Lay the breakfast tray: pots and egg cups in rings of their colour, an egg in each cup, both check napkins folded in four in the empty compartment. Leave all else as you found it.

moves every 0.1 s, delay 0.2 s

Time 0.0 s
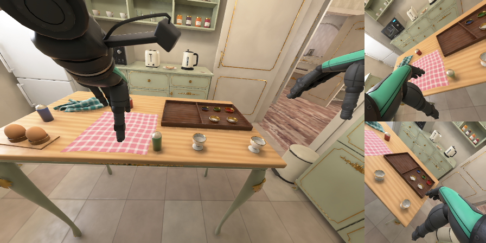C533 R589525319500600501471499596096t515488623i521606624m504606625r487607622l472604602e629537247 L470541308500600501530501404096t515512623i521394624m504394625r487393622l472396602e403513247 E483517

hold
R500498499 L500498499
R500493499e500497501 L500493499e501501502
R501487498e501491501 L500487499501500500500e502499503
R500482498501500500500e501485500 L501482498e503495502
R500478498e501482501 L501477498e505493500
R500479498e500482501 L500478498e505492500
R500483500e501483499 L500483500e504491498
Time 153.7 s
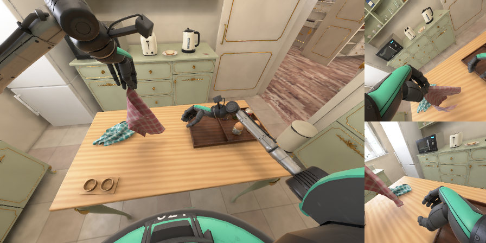C548 R508611349429561467457499590033t515523624i521571626m504572626r487572622l473574610e591590268 L461554335501600500513500401000t515451620i521443625m504443624r487446621l472444609e396542273 E492546

hold
hold
hold
hold
hold
hold
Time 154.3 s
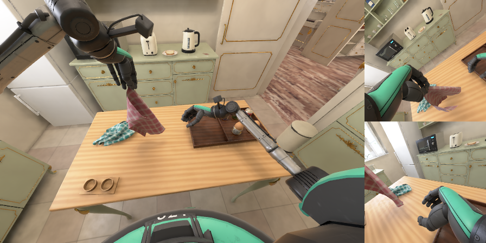C548 R508611349429561467457500590033t515523624i521571626m504572626r487572622l473574610e591590268 L461554335501600500513500401000t515451620i521443625m504443624r487446621l472444609e396542273 E492546

hold
hold
R499501499499501502500t500494500i500506500m500505500r500506500l500505500
R498502498498502505500t500492500i500508500m500508500r500508500l500508500
R497504497497504509500
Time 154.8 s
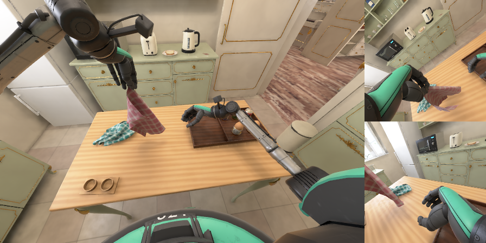C548 R508611349428561467457499590034t515522624i521571626m504572626r487572622l473574610e591590268 L461554335501600500513500401000t515451620i521443625m504443624r487446621l472444609e396542273 E492546

R495504497496506512500
R494505496495507514500
R493505496495507515500
R493506496495508515500
R492506496496508515500e488512482
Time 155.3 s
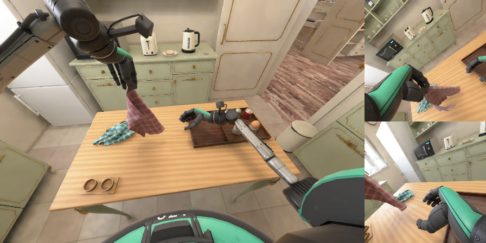C548 R505612348414542471467498594049t515515624i521579626m504579626r487579622l473582610e587596261 L461554335501600500513500401000t515451620i521443625m504443624r487446621l472444609e396542273 E492546

R492505495496508515500
R492505495495507515500
R492505496495507514500
R490504496496506513500
R483503495498504508500
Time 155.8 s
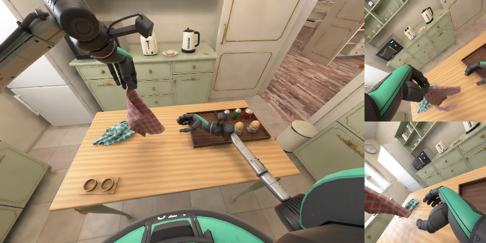C548 R500614346403516480480499598049t515515624i521579626m504579626r487579622l473582610e579602252 L461554335500600500513500401000t515451620i521443625m504443624r487446621l472444609e396542273 E492546

R475503494
R473502494
R478500496
R488499498
R496499500
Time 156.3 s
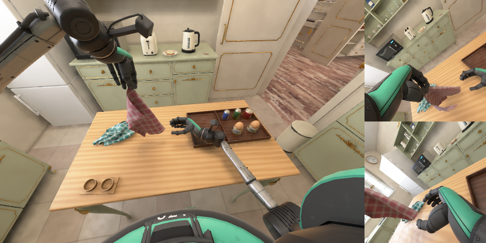C548 R490615344402509483483500599049t515515624i521579626m504579626r487579622l473582610e573604249 L461554335500600500513500401000t515450620i521443625m504443624r487446621l472444609e396542273 E492546

hold
hold
R493499496t500501500i500499500m500499500r500499500l500499499
R486498492m500498500l500498499
R480498491
R479499493t500501500r500499500
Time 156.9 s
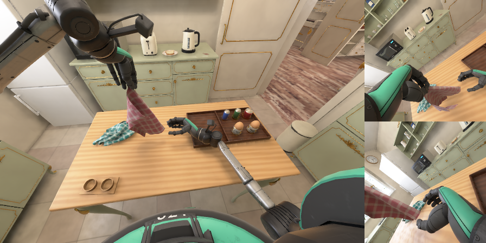C548 R487615343402509483483500599049t515515624i521579626m504579626r487579622l473581610e571605249 L461554335500600500513500401000t515450620i521443625m504443624r487446621l472444609e396542273 E492546

R480499495
R483499496e498499504
R489499498e502498504
hold
R500500500
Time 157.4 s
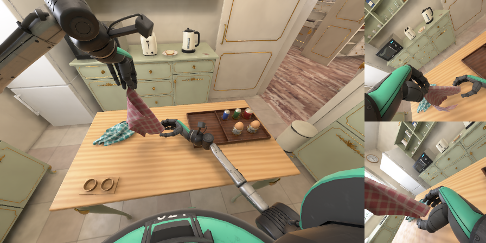C548 R477615339402509483483500599046t515516624i521578626m504578626r487578622l473580609e569605250 L461554335501600500513500401000t515450620i521443625m504443624r487446621l472444609e396542273 E492546

Rt500502500i500496499m500497499r500497500l500496500
Rt500505500i500494500m500495500r500495500l500493500
Rm500495500r500495500
Rt500504500i500495500m500495500r500495500l500494500
Rt500504500i500494500m500495500r500494500l500494500
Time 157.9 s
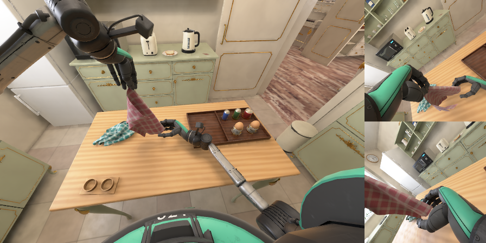C548 R476615340402509483483500599042t515518624i521575625m504575625r487575622l472576609e569605250 L461555335500600500513500401000t515450620i521443625m504443624r487446621l472444609e396542273 E492546

Rt500504500i500494500m500495500r500494500
Rt500504500i500494500m500495500r500494500l500495500
Rt500504500i500494500m500495500r500494500l500495500
Rt500504500i500494500m500495500r500494500
Rt500504500i500494500m500495500r500494500l500496500
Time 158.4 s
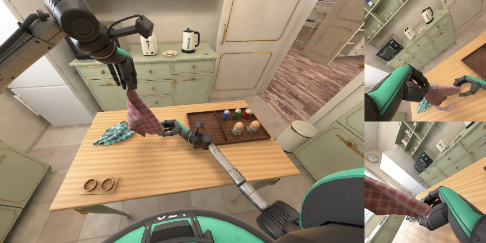C548 R477615340402509483483500599026t515525624i521565626m504566625r487566622l472567609e569605250 L461554335501600500513500401000t515450620i521443625m504443624r487446621l472444609e396542273 E492546

Rt500505500i500494500m500495500r500494500l500496500
Rt500505500i500494500m500495500r500494500l500496500
Rt500505500i500493500m500495500r500494500l500496500
Rt500505500i500493499m500495500r500494500l500496500
Rt500505500i500493499m500495500r500494500l500496500
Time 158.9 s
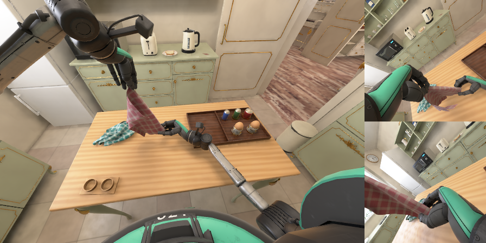C548 R477615340402509483483500599012t515531624i521557626m504559625r487557622l472561609e569605250 L461554335501600500513500401000t515450620i521443625m504443624r487446621l472444609e396542273 E492546

Rt500505500i500494499m500495500r500494499l500496500
Rt500505500m500495500r500495499l500496500
Rt500506500m500494500l500496500
Rt500507499l501495500
Rt500505498i500497499m500499499
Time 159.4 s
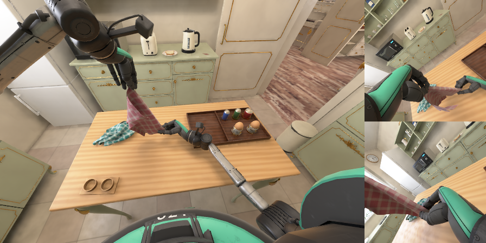C548 R477615340402509483483500599000t515536625i521549625m504552626r487548621l472554609e569605250 L461554335501600500513500401000t515450620i521443625m504443624r487446621l472444609e396542273 E492546

Rt501513496i499494498m500497498
Rt502521493i498490496m501495497
Rt503525490i498488494m501494497l500499500
hold
hold
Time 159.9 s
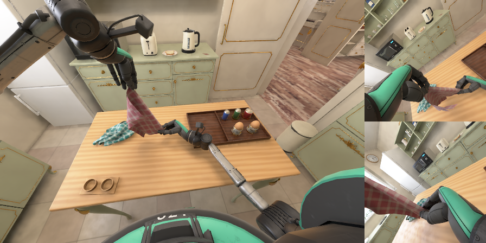C548 R477615340402509483483500599000t514537625i521549625m504548625r487547621l473549609e569605250 L461554335501600500513500401000t515450620i521443625m504443624r487446621l472444609e396542273 E492546

Rt503523491
hold
hold
hold
hold
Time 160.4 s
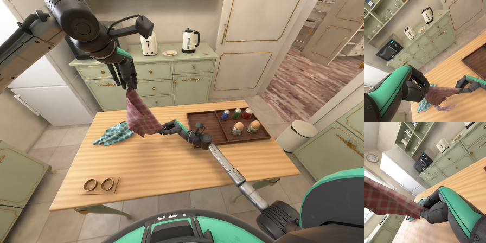C548 R477615340402509483483500599000t515539625i521550625m504549625r487547621l473549609e569605250 L461554335501600500513500401000t515450620i521443625m504443624r487446621l472444609e396542273 E492546

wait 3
R502498501500497499500 L498501500
R505496503501494498500 L497503501
R509493505502490496500 L496504501
R512490507503487494500 L496505501
R513488508504484493500 L496504501
R514488509504483493500 L495504501
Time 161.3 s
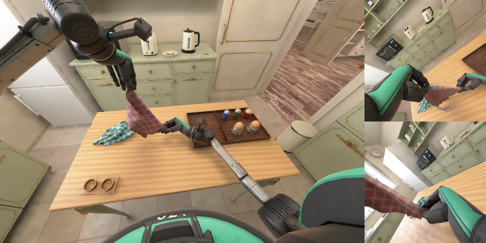C548 R480612341405514471471498596000t515539625i521550625m504549626r487547621l473549609e572603257 L460556336501600500513500401000t515450620i521443625m504443624r487446621l472444609e395543272 E492546

R514487508504482492500 L495505501
R513487508504482492500 L494507502
R512486508504483492500 L493508502500501500500
R512486508504483493500 L491509502
R511486507504484492500 L491510502e493500492
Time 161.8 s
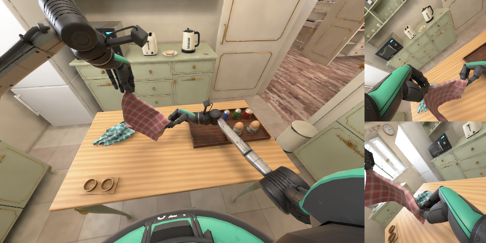C548 R486607344419528448446498584000t515539625i521550625m504549626r487547621l473549609e575596271 L457559336500600500512500401000t515450620i521443625m504443624r487446621l472444609e394544270 E492546

R509486506504487492500 L491511502
R508488504505495490500 L491510502
R506490501506502488500 L492510502500501500500
R505492500507506487500 L492510502
R504492500507506487500 L493511502
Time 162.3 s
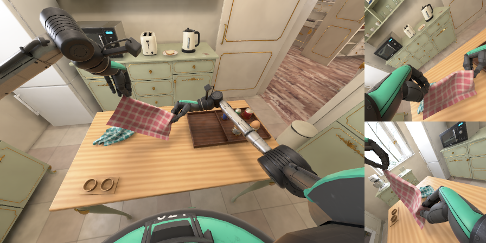C548 R492601346435543437431502572000t515539625i521550625m504549626r487547621l473549609e575587283 L453564337500600500512500401000t515450620i521443625m504443624r487446621l472444609e391545266 E492546

R504492501507506487500i498486494 L493511502
R503492501507507487500 L493511503
R503492501507507487500 L493511503500501500500
R503492501507506487500 L494511503
R503491501507506487500 L494511502
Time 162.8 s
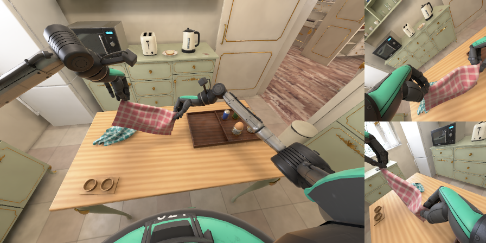C548 R494598347441565451441508581000t514539625i517550625m504549625r487547621l473549609e584584283 L449570339500600500511500401000t515450620i521443625m504443624r487446621l472444609e389547263 E492546

R503492500507506487500 L494512502
R503492500507506487500 L495512502
R503492501507506487500 L496511503501501500500
R503492501507506487500 L496511503
R502492500507506487500 L496511503
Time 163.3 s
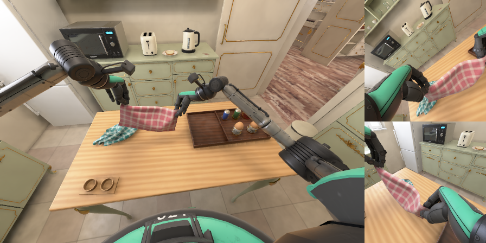C548 R496595348455583468454509588000t514539625i517550625m504549625r487547621l473549609e589578286 L446576340500600500509500400000t515450620i521443625m504443624r487446621l472444609e387549260 E492546

R502492500506506487500 L496511502
R502492501506507487500 L496511502
R502492501507507487500e496489510 L496510502
R501492500507506487500e495489510 L497508502500501500500
R502492500507506487500 L498506502
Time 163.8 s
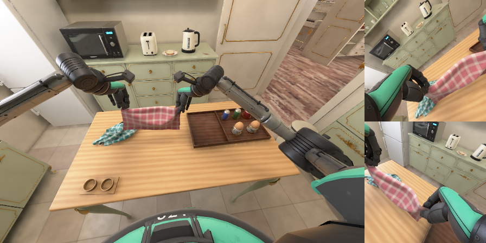C548 R498592349471594481465508593000t514539625i517550625m504549625r487547621l473549609e588574289 L444582342500600500509500400000t515450620i521443625m504443624r487446621l472444609e387551258 E492546

R501493500507506487500 L498506501
R501493501507506487500 L498506501
R501493501506506488500 L498506501
R501494501505505490500 L498506501
R501495500504504493500 L498505501
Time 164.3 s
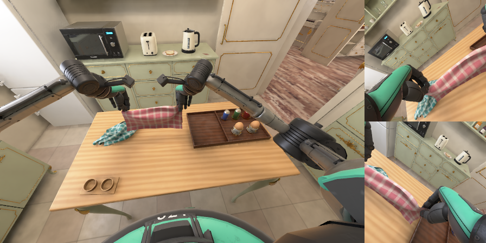C548 R500589350491599495477503597000t514539625i517550625m504549625r487547621l473549609e584570295 L443585342500600500508500400000t515450620i521443625m504443624r487446621l472444609e386552257 E492546

R501497500502502496500
hold
hold
hold
L500500500
